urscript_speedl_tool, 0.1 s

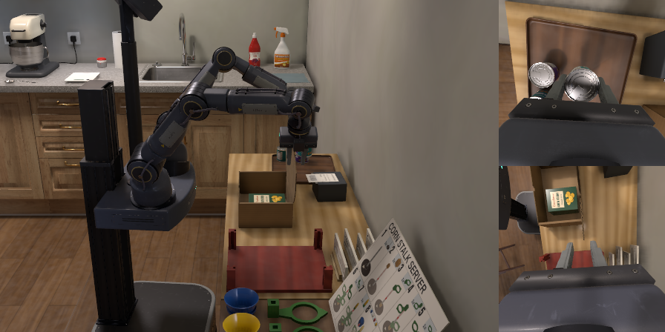R 148 649 1603, -1 93 37, 100 0 1, 32. L 239 827 2199, 29 96 -3, 0 -3 -100, 58. Base. Camera 938, 0 39 92, 100 0 0

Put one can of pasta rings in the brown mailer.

speedl(in_tool([0.000, 0.000, 0.000, 0.00, 0.00, 0.00]), a=5) # right
rq_move(181) # right
speedl(in_tool([-0.163, 0.155, -0.104, -0.04, 0.03, 0.00]), a=5) # left
rq_move(133) # left
set_base([0.000, 0.000, 0.00])
